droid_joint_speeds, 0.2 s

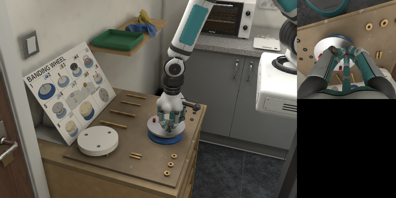R joints -20 35 126 0 19 -3, 440 142 934, 0 0 -100, 92 39 0, 6, tips 0 -11 146, 10 -3 147, 6 9 147, -6 9 146, -11 -3 146. Torso joints 823. Base. Camera 231 990 1562, 28 -81 -51, -94 -34 2

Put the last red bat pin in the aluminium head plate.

[0.01, 0.02, 0.00, 0.00, -0.02, -0.01, 0.98, 0.000, 0.000, 0.000, 0.000, 0.000, 0.000, 0.000, 0.000, 0.000, 0.000, 0.000, 0.000, 0.000, 0.000, 0.000, 0.000, 0.000, 0.000, 0.00]
